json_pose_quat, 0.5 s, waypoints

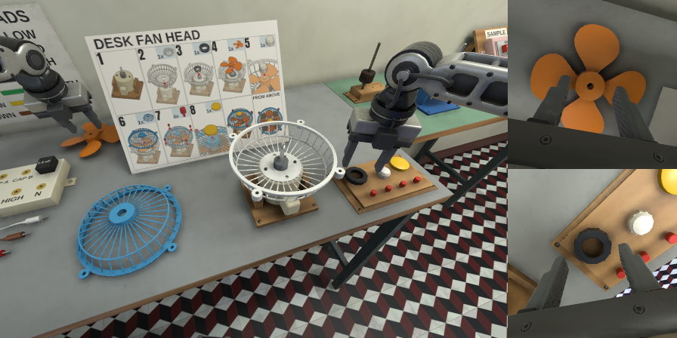R 473 -223 61, 0 1 -100, -16 -99 -1, 60. L 589 477 56, 29 11 -95, 37 -93 1, 50. Base. Head 2 47. Camera 120 3 410, 68 3 -73, 4 -100 0
{"right": {"position": [0.473, -0.223, 0.061], "rotation": [0.004, -0.997, 0.079, 0.002], "gripper": 0.060}, "left": {"position": [0.589, 0.477, 0.056], "rotation": [0.026, -0.970, -0.184, -0.154], "gripper": 0.050}, "base": [0.000, 0.000, 0.000], "head": [0.042, 0.821]}

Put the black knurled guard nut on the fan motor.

{"right": {"position": [0.473, -0.224, 0.031], "rotation": [0.004, -0.997, 0.078, 0.001]}, "left": {"position": [0.589, 0.477, 0.055]}, "head": [0.039, 0.821]}
